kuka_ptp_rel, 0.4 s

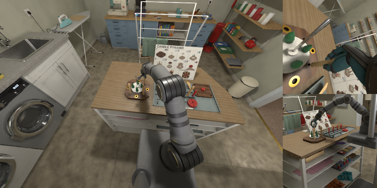R joints -28 41 -8 81 -7 21 -5, 612 205 129, 13 -22 -97, 87 50 0, 11, tips 13 27 104, 20 51 105, 5 50 105. Torso joints 587. Base. Camera 12 168 709, 58 6 -81, 11 -99 0

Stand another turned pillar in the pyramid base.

PTP_REL {A1 2.05, A2 1.23, A3 1.88, A4 0.11, A5 1.33, A6 -2.02, A7 -0.84}
GRIP(0.0)
